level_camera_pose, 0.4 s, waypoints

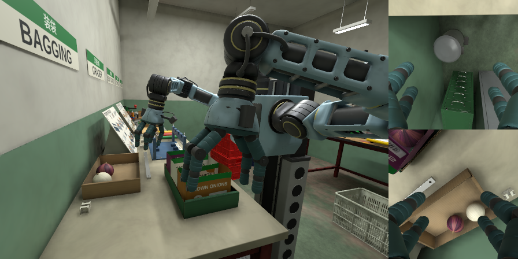R -169 182 640, -21 98 -2, -32 -9 -94, 68, tips 19 -42 131, 19 42 131, -19 42 131, -19 -42 131. L 49 137 269, -13 98 -15, 94 17 28, 98, tips 19 57 131, 19 -57 131, -19 -57 131, -19 57 131. Base. Camera 1158, 1 19 98, 100 -3 0
R458546410479598498468491406068t500500500i500500500m500500500r500500500 L512534317487598485594517528098t500500500i500500500m500500500r500500500 B500500500

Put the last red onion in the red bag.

R425549426465592481523489403068 Lr500501500
